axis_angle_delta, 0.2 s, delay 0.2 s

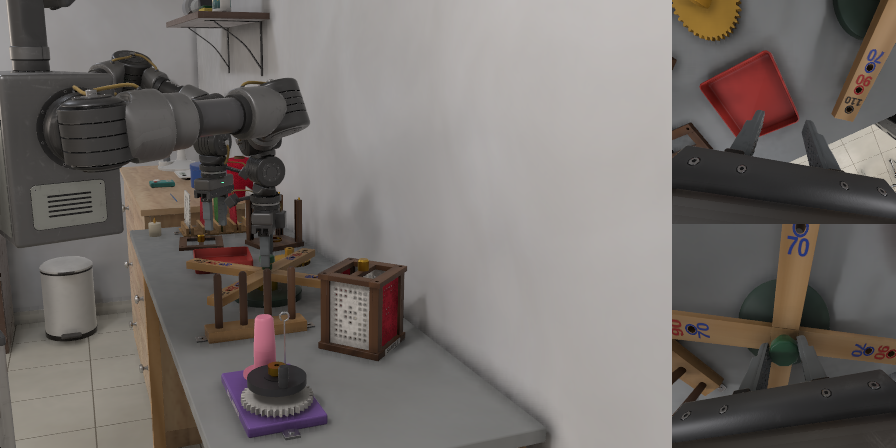R 532 21 90, 0 0 -100, 65 76 0, 34. L 529 260 132, 0 0 -100, -88 -48 0, 50. Base. Camera -291 -1338 541, 59 78 -23, 80 -60 0

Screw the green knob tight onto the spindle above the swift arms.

right position: 0.1 -0.1 -0.2; rotation: 0.00 0.00 -1.00 53.4; gripper: 2.4
left position: 0.1 0.0 0.0; rotation: 0.74 0.64 0.22 0.1
base: 0.0 0.0 0.0
